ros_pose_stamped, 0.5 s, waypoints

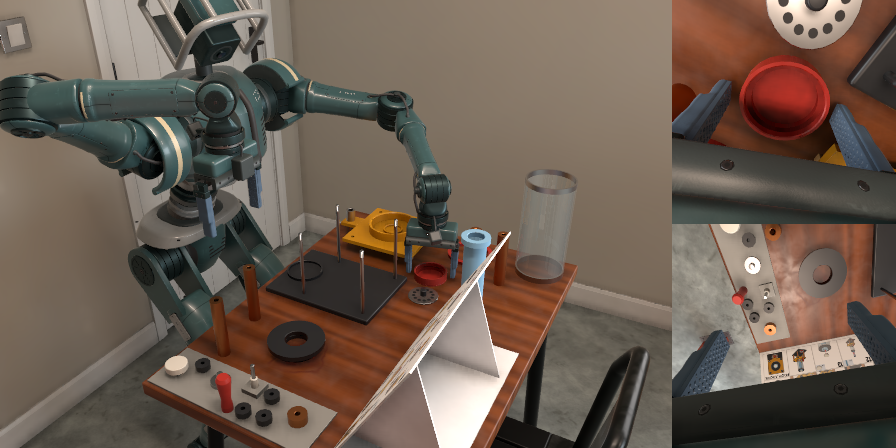R 365 -321 332, 0 0 -100, 0 100 0, 110. L 542 128 24, 0 0 -100, -97 -26 0, 92. Base. Camera 1029 -1023 818, -48 74 -47, 85 53 -4
right_pose: {position: {x: 0.3653, y: -0.3210, z: 0.3322}, orientation: {x: 0.000, y: -1.000, z: 0.000, w: 0.000}}
right_gripper: {position: 0.1100}
left_pose: {position: {x: 0.5419, y: 0.1275, z: 0.0236}, orientation: {x: -0.793, y: 0.610, z: 0.000, w: 0.003}}
left_gripper: {position: 0.0920}
base: {forward: 0.0000, left: 0.0000, turn_left: 0.000}

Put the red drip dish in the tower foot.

left_pose: {position: {x: 0.5418, y: 0.1275, z: 0.0207}, orientation: {x: -0.793, y: 0.610, z: 0.000, w: 0.002}}
left_gripper: {position: 0.0640}
base: {forward: -0.0001, left: 0.0000, turn_left: 0.000}
